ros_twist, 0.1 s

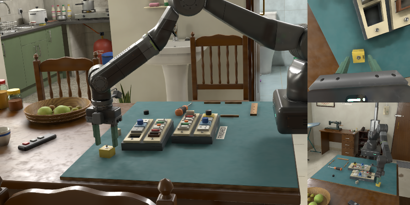R 729 155 60, 0 0 -100, -97 25 0, 56. Base. Camera 270 1503 573, 20 -94 -26, -98 -19 -7

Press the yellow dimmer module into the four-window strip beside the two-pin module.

twist: {linear: {x: 0.001, y: 0.000, z: -0.037}, angular: {x: 0.00, y: 0.00, z: 0.00}}
gripper: {position: 0.056}
cmd_vel: {linear: {x: 0.000, y: 0.000}, angular: {z: 0.00}}
